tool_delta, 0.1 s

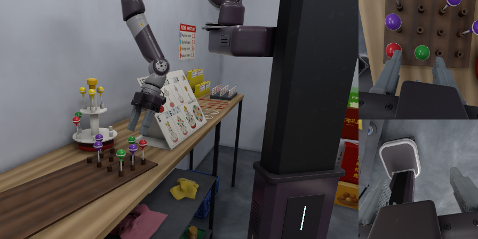R 502 78 1238, 0 100 0, 98 0 22, 94. L -134 284 844, -30 89 -36, -76 1 65, 50. Base. Camera 401, 1 28 96, 100 -3 0

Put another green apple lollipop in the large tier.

R500500500500500500500 L499499501500501500500 B500500500
